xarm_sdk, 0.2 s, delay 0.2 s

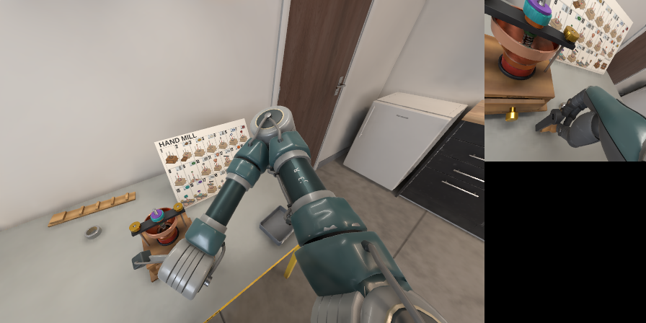R 365 -81 77, 1 0 -100, 82 -58 1, 0, tips 16 38 124, 24 53 125, 6 52 124, -10 41 58, -21 41 52. Base. Camera 125 -51 587, 66 -44 -61, -56 -83 0
arm.set_servo_cartesian([365.0, -81.2, 77.4, 179.6, -0.5, 54.8])
arm.set_gripper_position(0)
arm.move_thumb(15.9, 37.6, 123.7)
arm.move_index(23.7, 53.0, 125.3)
arm.move_middle(5.6, 51.8, 123.6)
arm.move_ring(-9.6, 41.3, 57.5)
arm.move_little(-21.2, 40.7, 52.3)
base.move(0.0, 0.0, 0.0)

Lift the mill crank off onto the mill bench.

arm.set_servo_cartesian([348.2, -90.5, 23.7, 179.7, -0.6, 49.9])
arm.set_gripper_position(29)
arm.move_thumb(14.9, 37.5, 124.4)
arm.move_index(23.3, 56.4, 125.8)
arm.move_middle(6.5, 56.2, 125.4)
arm.move_ring(-9.7, 40.4, 62.5)
arm.move_little(-21.3, 40.0, 56.3)
base.move(-0.1, -0.1, 0.0)
